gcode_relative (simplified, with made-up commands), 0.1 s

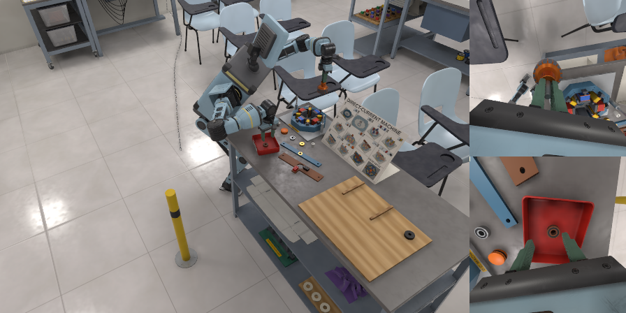R 393 -344 66, 0 0 -100, -56 -83 0, 56. L 568 197 186, 1 -1 -100, 54 -84 1, 12. Base. Camera 956 -1867 1395, -34 66 -67, 91 42 -4

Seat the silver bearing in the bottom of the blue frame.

T1 G91 G1 X14.5 Y14.0 Z0.8
T2 G91 G1 X0.0 Y0.0 Z0.0 A0.0 B0.0 C0.0 S0.0
